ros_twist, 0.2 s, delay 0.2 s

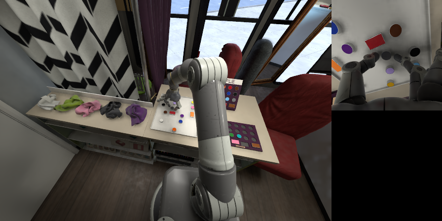R 646 177 34, 0 1 -100, 53 85 1, 39, tips 0 -33 176, 30 125 157, 0 30 178, -30 125 157. Base. Camera 16 165 772, 62 6 -78, 10 -99 0

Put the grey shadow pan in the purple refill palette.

twist: {linear: {x: 0.000, y: 0.003, z: -0.001}, angular: {x: 0.00, y: 0.00, z: 0.00}}
gripper: {position: 0.037}
thumb: {thumb_x: 0.000, thumb_y: 0.011, thumb_z: 0.000}
index: {index_x: 0.000, index_y: 0.000, index_z: 0.000}
middle: {middle_x: 0.000, middle_y: -0.010, middle_z: 0.000}
ring: {ring_x: 0.000, ring_y: 0.000, ring_z: 0.000}
cmd_vel: {linear: {x: 0.000, y: 0.000}, angular: {z: 0.00}}
